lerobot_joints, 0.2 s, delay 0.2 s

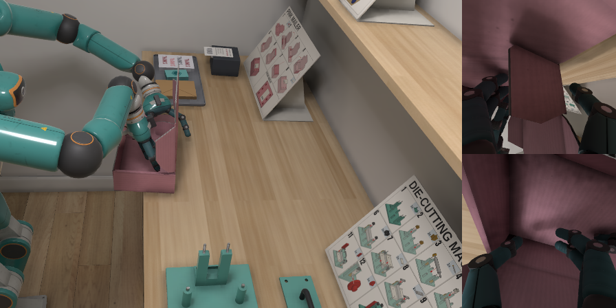R joints 86 29 -74 93 57 -88 -21, 511 -8 875, 36 -7 -93, -20 97 -15, 52, tips 0 -35 145, 12 34 146, -12 34 146. L joints 53 56 -52 86 111 -35 -154, 565 124 854, 34 -76 -55, 94 31 15, 99, tips 0 59 145, 12 -57 146, -12 -57 147. Torso joints 471. Base. Camera 470 -1025 1723, 20 76 -62, 98 -15 13
{"right_j1.pos": 85.7, "right_j2.pos": 29.3, "right_j3.pos": -73.5, "right_j4.pos": 93.4, "right_j5.pos": 57.1, "right_j6.pos": -87.9, "right_j7.pos": -21.4, "right_grip.pos": 41, "right_thumb_x.pos": 0.0, "right_thumb_y.pos": -35.2, "right_thumb_z.pos": 145.4, "right_index_x.pos": 11.5, "right_index_y.pos": 34.2, "right_index_z.pos": 146.3, "right_middle_x.pos": -11.5, "right_middle_y.pos": 33.8, "right_middle_z.pos": 146.2, "left_j1.pos": 53.2, "left_j2.pos": 55.7, "left_j3.pos": -52.3, "left_j4.pos": 86.4, "left_j5.pos": 111.1, "left_j6.pos": -35.0, "left_j7.pos": -154.3, "left_grip.pos": 78, "left_thumb_x.pos": 0.0, "left_thumb_y.pos": 58.9, "left_thumb_z.pos": 145.5, "left_index_x.pos": 11.5, "left_index_y.pos": -56.9, "left_index_z.pos": 146.5, "left_middle_x.pos": -11.5, "left_middle_y.pos": -57.4, "left_middle_z.pos": 146.7, "t1.pos": 471.1, "forward.pos": 0.0, "left.pos": 0.0, "turn_left.pos": 0.0}

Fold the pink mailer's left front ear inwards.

{"right_j1.pos": 85.4, "right_j2.pos": 27.2, "right_j3.pos": -73.8, "right_j4.pos": 83.3, "right_j5.pos": 56.5, "right_j6.pos": -83.0, "right_j7.pos": -28.2, "right_grip.pos": 41, "right_thumb_x.pos": 0.0, "right_thumb_y.pos": -35.1, "right_thumb_z.pos": 144.7, "right_index_x.pos": 11.5, "right_index_y.pos": 34.5, "right_index_z.pos": 146.4, "right_middle_x.pos": -11.5, "right_middle_y.pos": 34.2, "right_middle_z.pos": 146.3, "left_j1.pos": 53.0, "left_j2.pos": 55.7, "left_j3.pos": -52.7, "left_j4.pos": 86.6, "left_j5.pos": 110.1, "left_j6.pos": -34.3, "left_j7.pos": -154.6, "left_grip.pos": 79, "left_thumb_x.pos": 0.0, "left_thumb_y.pos": 59.0, "left_thumb_z.pos": 146.0, "left_index_x.pos": 11.5, "left_index_y.pos": -58.9, "left_index_z.pos": 146.5, "left_middle_x.pos": -11.5, "left_middle_y.pos": -57.8, "left_middle_z.pos": 146.7, "t1.pos": 470.8, "forward.pos": 0.0, "left.pos": 0.2, "turn_left.pos": 0.0}
